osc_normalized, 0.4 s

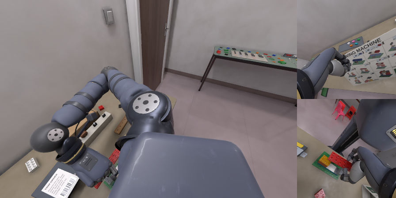R 222 -136 153, 0 0 -100, -94 35 0, 16, tips 17 25 107, 17 67 108, 6 46 63, -11 43 56, -22 42 51. L 399 357 321, 0 0 -100, -100 0 0, 0, tips 15 -41 124, 23 -50 125, 6 -49 125, -10 -41 60, -22 -40 55. Base. Head -83 46. Camera 60 -81 602, 8 -69 -72, -99 -12 0

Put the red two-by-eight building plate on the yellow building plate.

[0.000, 0.000, 0.000, 0.000, 0.000, 0.000, 0.97, 0.000, 0.000, 0.000, 0.000, 0.000, 0.000, 0.000, 0.000, 0.000, 0.000, 0.000, 0.000, 0.000, 0.000, 0.000, -0.006, 0.003, 0.000, 0.000, 0.000, 0.000, 1.00, 0.000, 0.000, 0.000, 0.000, 0.000, 0.000, 0.000, 0.000, 0.000, 0.000, 0.000, 0.000, 0.000, 0.000, 0.000, 0.000, 0.000, -0.139, 0.000, 0.000]
